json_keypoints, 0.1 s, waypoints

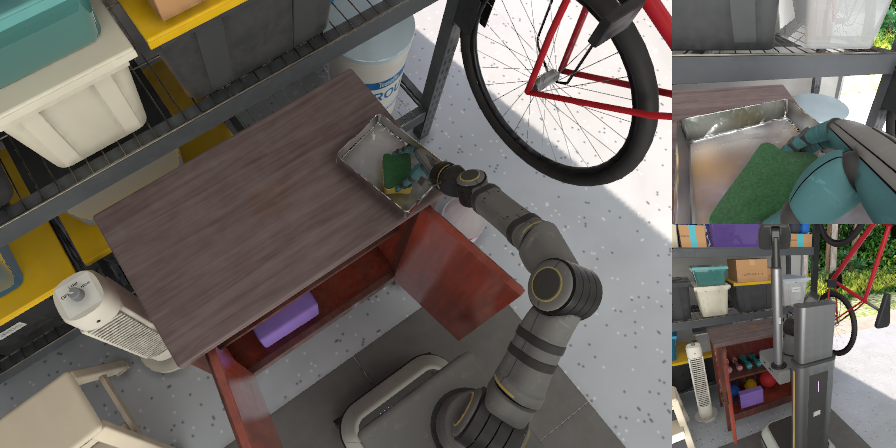R 588 -226 731, 39 54 -74, 81 -58 0, 77, tips 13 -7 104, 18 83 105, 4 83 105. Camera 201 224 1863, 30 -21 -93, -57 -82 0
{"arm": {"points": [541.4, -291.4, 819.9, 548.4, -197.9, 730.6, 627.4, -254.4, 730.5], "thumb": [12.6, -6.8, 103.8], "index": [17.5, 82.8, 105.1], "middle": [3.6, 83.0, 105.1]}}

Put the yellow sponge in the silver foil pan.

{"arm": {"points": [544.4, -290.2, 817.4, 557.6, -201.1, 728.0, 624.7, -249.1, 728.1], "thumb": [12.4, -2.6, 104.8], "index": [17.8, 81.9, 105.3], "middle": [3.6, 81.3, 105.1]}}
